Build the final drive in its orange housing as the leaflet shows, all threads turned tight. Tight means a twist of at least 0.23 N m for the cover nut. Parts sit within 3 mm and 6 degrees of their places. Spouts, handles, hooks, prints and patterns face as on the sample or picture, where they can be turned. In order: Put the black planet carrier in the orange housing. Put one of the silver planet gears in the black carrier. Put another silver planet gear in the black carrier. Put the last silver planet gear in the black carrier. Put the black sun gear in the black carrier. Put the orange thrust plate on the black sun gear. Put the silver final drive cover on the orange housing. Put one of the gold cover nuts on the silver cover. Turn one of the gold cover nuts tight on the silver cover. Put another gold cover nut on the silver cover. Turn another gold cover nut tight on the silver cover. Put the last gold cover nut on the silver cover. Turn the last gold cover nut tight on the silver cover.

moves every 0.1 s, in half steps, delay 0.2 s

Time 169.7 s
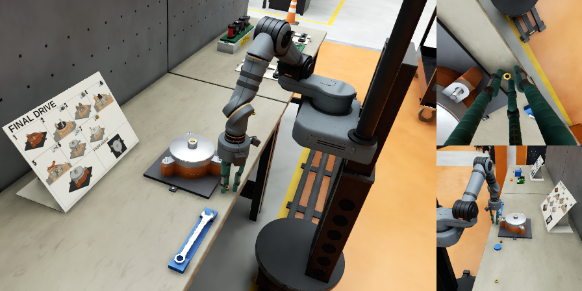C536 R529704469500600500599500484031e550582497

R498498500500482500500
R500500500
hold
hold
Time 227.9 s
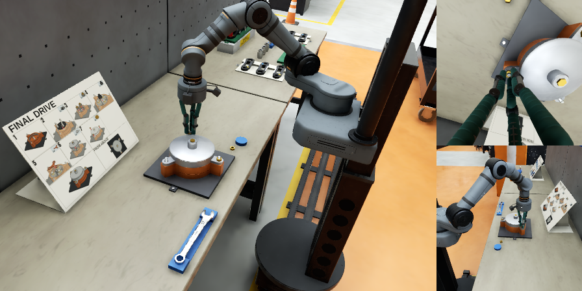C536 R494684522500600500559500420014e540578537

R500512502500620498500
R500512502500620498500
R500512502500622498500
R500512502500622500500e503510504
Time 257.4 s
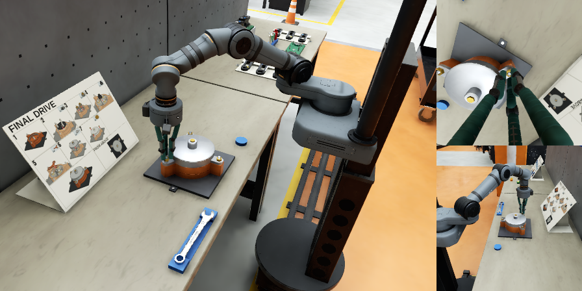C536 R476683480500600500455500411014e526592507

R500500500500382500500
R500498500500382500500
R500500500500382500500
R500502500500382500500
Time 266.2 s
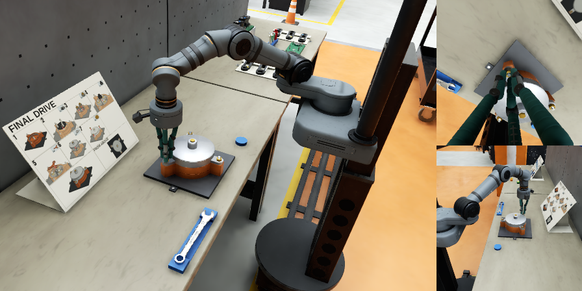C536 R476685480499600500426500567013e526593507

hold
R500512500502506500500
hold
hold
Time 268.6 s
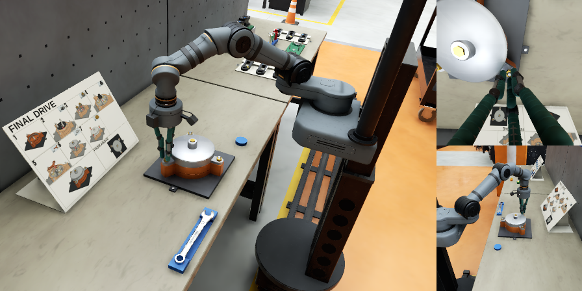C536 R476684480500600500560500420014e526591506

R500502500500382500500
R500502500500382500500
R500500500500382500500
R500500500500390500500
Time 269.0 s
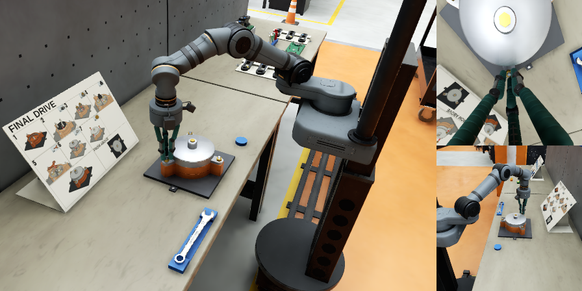C536 R476684480500600500600500498014e526591506

R500508500500432500500
R500516500500484500500
R500514500500546500500
R500512500500594500500
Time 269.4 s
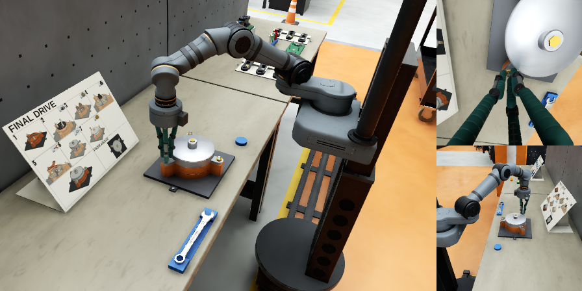C536 R476685480500600500582500557014e525592506

R500512500502616498500
R500512500502620498500e498514500
R500512500500622498500
R500512502500622500500
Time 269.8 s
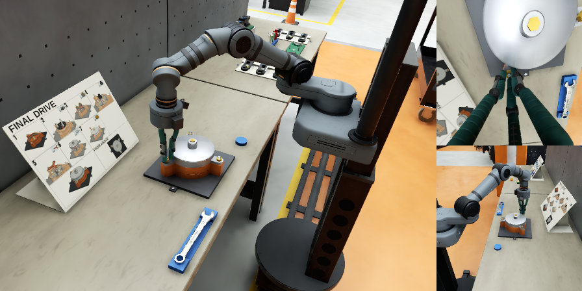C536 R476685480500600500600500493014e525592506

R500512502500620498500
R500512502500620498500
R500512502500622498500
R500512502500622498500
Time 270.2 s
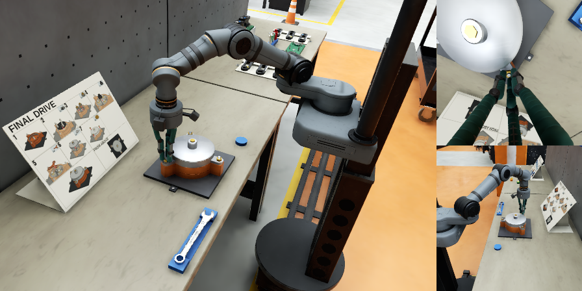C536 R476685480500600500557500418014e526592506

R500512502500622498500
R500512502500622498500
R502512502500620498500e501508504
R502512502502620498500e500512502
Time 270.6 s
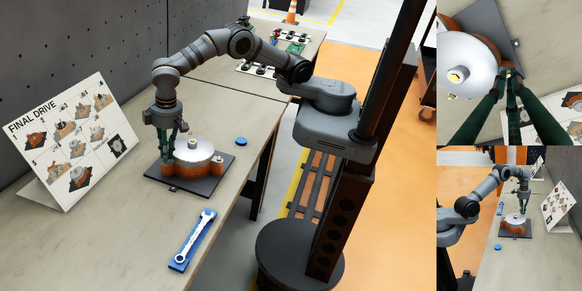C536 R476685480500600500471499404014e526592506

R502512502502622498500
R502512502500622498500
R502512500500620498500
R502512500500620498500
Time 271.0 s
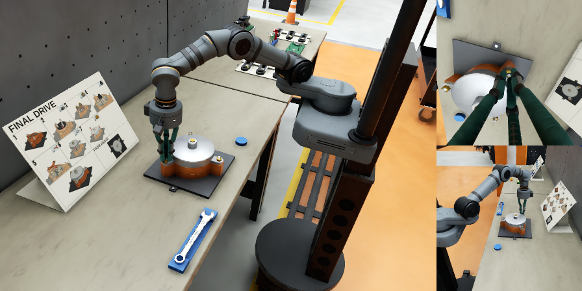C536 R476685480499600500407500463014e526593507

R502512500500622498500
R502512500500620498500
R502512500502620498500e500514500
R502512500502612498500
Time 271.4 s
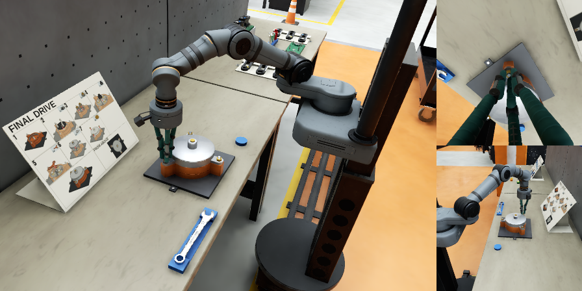C536 R476685480499600499413500549014e526593507

R502512500500572498500
R500512500500528498500
hold
hold
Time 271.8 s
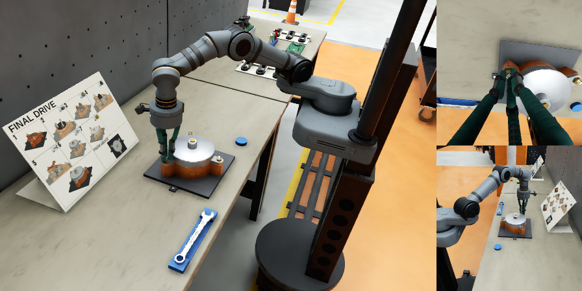C536 R476685480499600500460500592014e526594507

R502502500500500500503
R502496500500492500500
R500494500500452500500
R500494498500408500497
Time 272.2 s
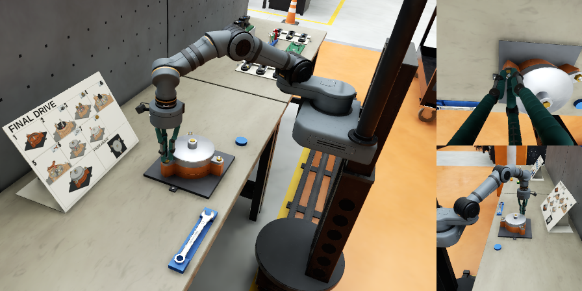C536 R476685480500600500460500591016e526593507

R500498498500386500500
R500502500500382500500
R500500500500384500500
R500500500500382500500
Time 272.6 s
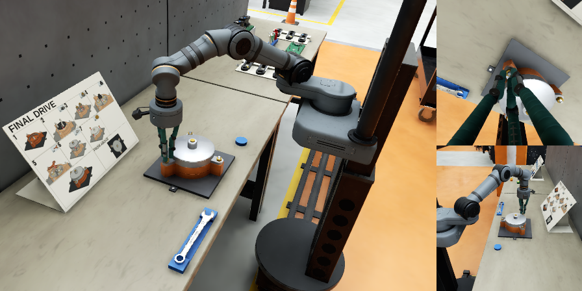C536 R476684480500600500411500545014e526593507

R500500500500382500500
R500500500500382500500
R500500502500384502500
R500500502500382502500
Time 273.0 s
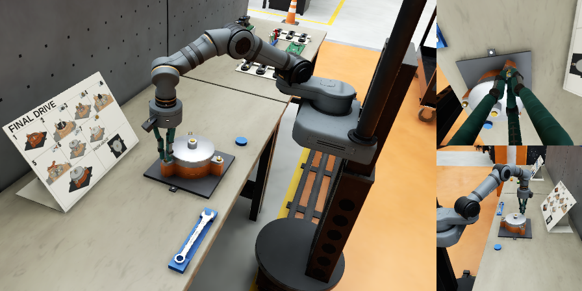C536 R476684480500600500409500459014e526592506

R500500500500382500500
R498500500500384498500
R498502500500384500500e499508504
R500500498500382500500
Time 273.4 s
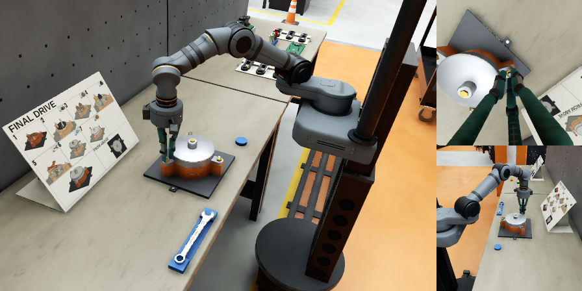C536 R476684480500600500475500403014e526591506

R502500500500382500500
R502500500500382500500
R500502500500382500500
R498500500500382500500
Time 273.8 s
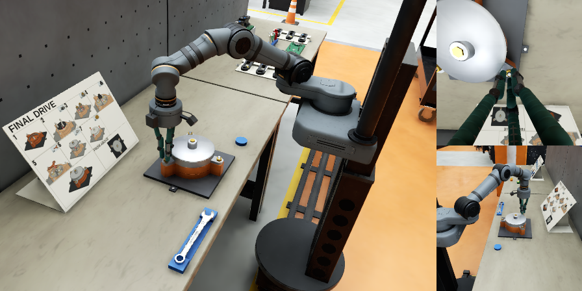C536 R476684480500600500559500419014e526592507

R500500500500382500500
R500502500500390500500
R500508500500432500500
R500516500500486500500
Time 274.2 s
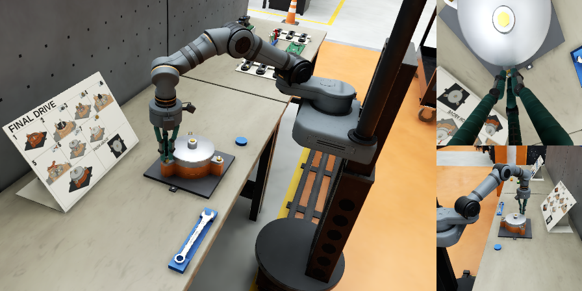C536 R476684480500600500600500495014e526591506

R500512500500546500500
R500512500502594500500
R500512500502616498500e500512502
R500512500500620498500
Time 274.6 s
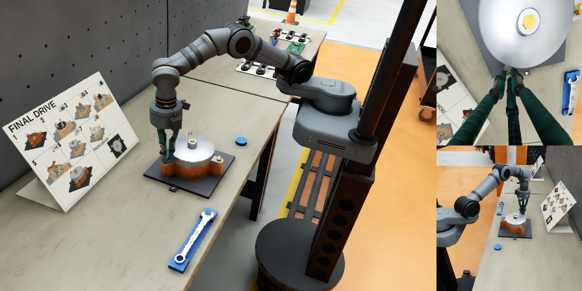C536 R476685480500600500600500491014e525592506

R500512500500620500500
R500512500500622500500
R500512500500622498500
R500512500500620498500
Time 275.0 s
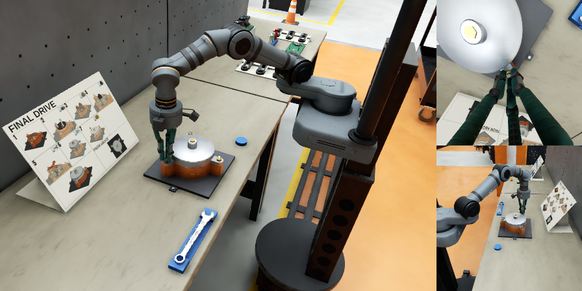C536 R476685480500600500555501417013e526592506

R500512500500620498500
R500512500500620500500
R500512502500620500500e501510504
R500512502500620498500
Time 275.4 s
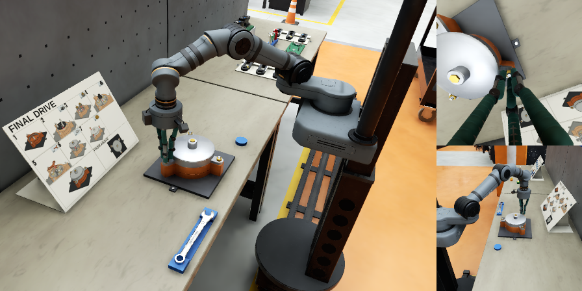C536 R476685480500600500470500405014e525592506

R500512502500620498500
R500512500500620498500
R500512500500620500500
R500512500500620500500
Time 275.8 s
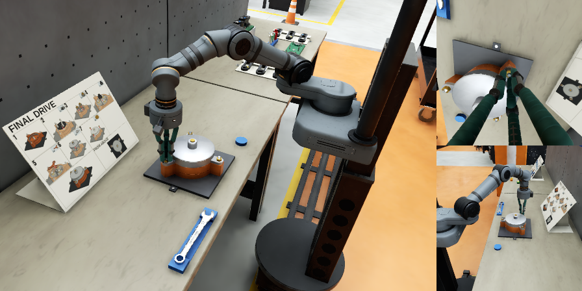C536 R476685480500600500407500463013e525593507

R500512500502620498500
R500512500500620498500e496514501
R502512500500620498500
R502510502500614498503
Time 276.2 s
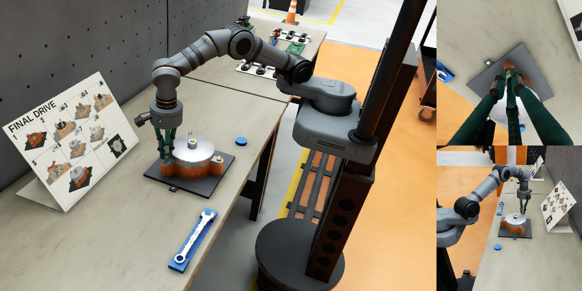C536 R476685480500600500413500549013e526593507

R504504499500572498500
R504496497
R502494500502506500500
hold
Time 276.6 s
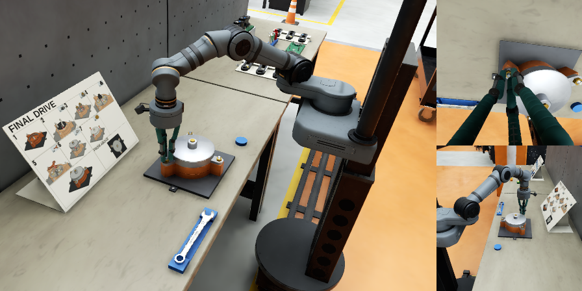C536 R476685480500600500460500592016e526593507

hold
hold
hold
hold
R500500498500460500497
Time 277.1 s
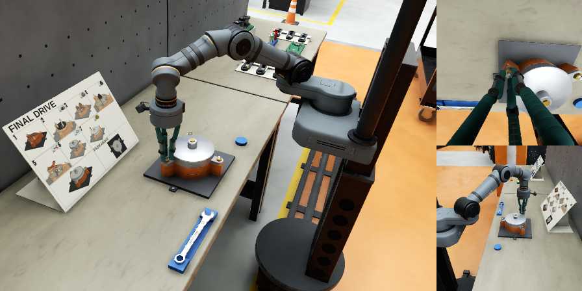C536 R476684480500600501461499592016e526593507

R500500498500422500500
R500500498500410500500
R500500500500410500500
R500500500500408500500
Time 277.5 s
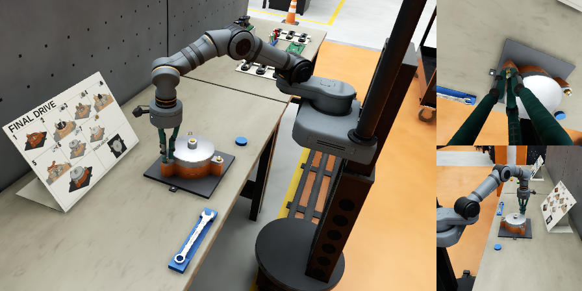C536 R476684480500600500424499565013e526593507

R500500500500408500500
R500500500500408500500
R500502500500414500510
R500502500500446500500
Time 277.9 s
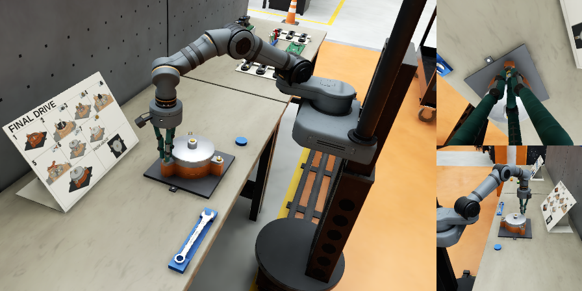C536 R476684480500600500400500501013e526592507

R500504500
R500508500
R500510500500500500485
R500508500
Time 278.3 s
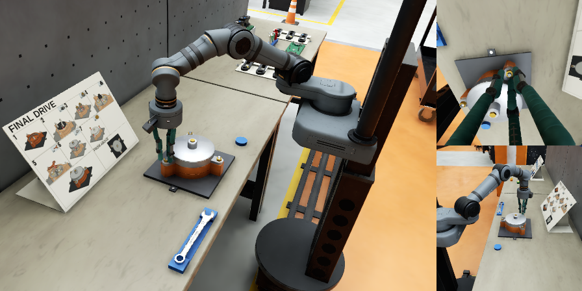C536 R476685480500600500403500477023e526592506

R500504500500502500500
R500502500500514500500
R500502500500524500500
R500502500500528500500
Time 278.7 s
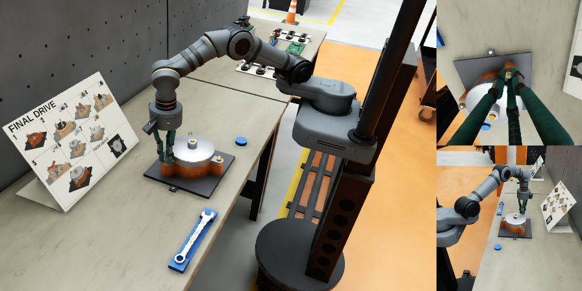C536 R476686480500600500402500481016e525593506

R500502500500530500500
R500502500500530500500e501508504
R500500500500530500500
R500500500500520500500
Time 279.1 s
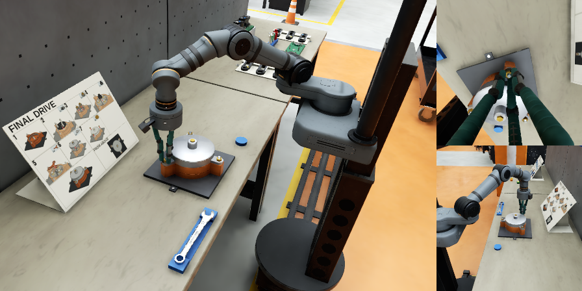C536 R476686480500600500400500501016e526593507

hold
hold
R500500500500504500510
R500500500500504500504
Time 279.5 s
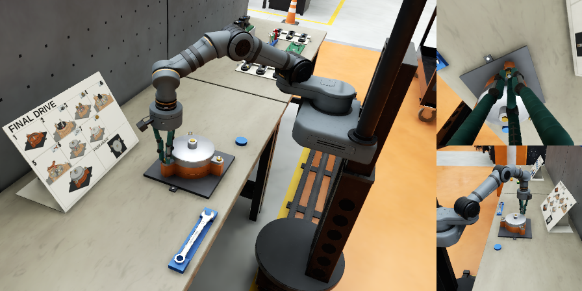C536 R476686480500600500400499508016e526594507

R500498500
hold
hold
hold
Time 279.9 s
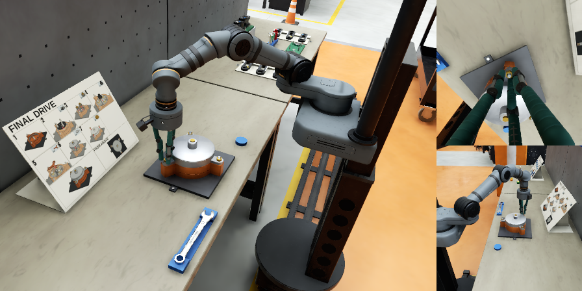C536 R476686480500600500400500510020e526594507

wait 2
R500478500
R500454500
R502432500
R505420497500500498530
R519420492
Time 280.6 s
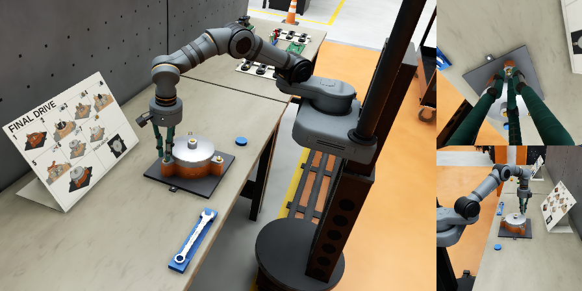C536 R476679480499600500401499510020e527589507

R532428487
R534442487
R525460491
R511482496
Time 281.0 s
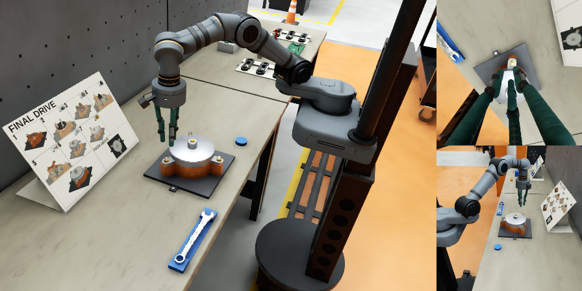C536 R481662478500600500400500510035e533580507

hold
R500500500
R500500500
hold
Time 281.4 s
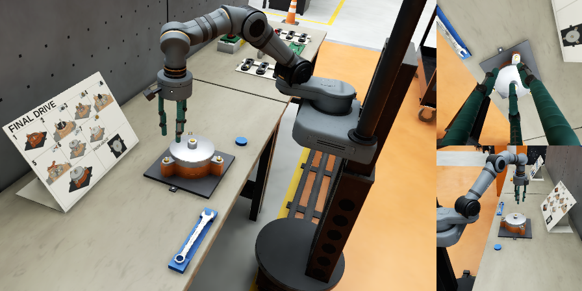C536 R483658477500600500401500510050e534579507

hold
hold
hold
hold
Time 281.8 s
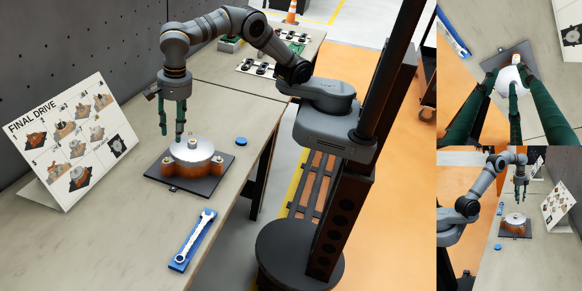C536 R483658477500600500401500510050e534579507

hold
hold
hold
hold
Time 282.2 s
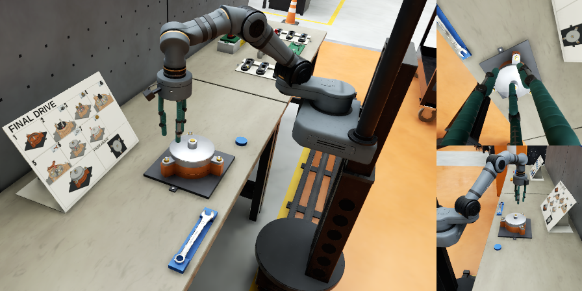C536 R483658477500600500401500510050e534579507

done
